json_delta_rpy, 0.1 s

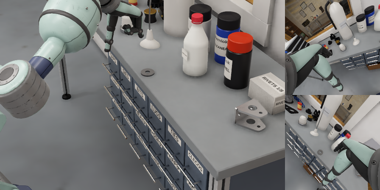R 439 -446 168, -1 0 -100, 100 0 -1, 70, tips 15 -12 123, 15 104 124, 6 43 75, -10 40 67. L 446 -79 241, 0 0 -100, -100 0 0, 96, tips 15 12 123, 21 -106 124, 4 -106 125, -13 -107 122. Camera -269 -1334 763, 54 63 -56, 75 -66 -2

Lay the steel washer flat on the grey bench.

{"right": {"position": {"x": 5.7, "y": 1.8, "z": -5.8}, "grip": 0.60, "thumb": {"thumb_x": 0.0, "thumb_y": 3.6, "thumb_z": -0.8}, "index": {"index_x": -0.2, "index_y": -3.4, "index_z": -0.6}}}
